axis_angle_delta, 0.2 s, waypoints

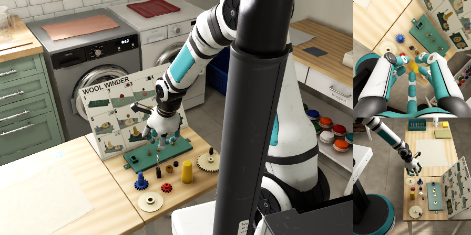R 543 151 228, 29 9 -95, 12 -99 -6, 31, tips 0 -23 147, 23 -7 147, 14 19 147, -14 19 147, -23 -7 147. Base. Camera -314 341 960, 77 -23 -59, -28 -96 0

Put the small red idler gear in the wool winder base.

position: -0.9 -0.5 -5.5; rotation: -0.40 0.72 0.57 8.8; gripper: 1.8; thumb: 0.0 0.1 0.0; index: -0.2 0.1 0.0; middle: -0.1 -0.1 0.0; ring: 0.1 -0.2 0.0; little: 0.2 0.1 0.0
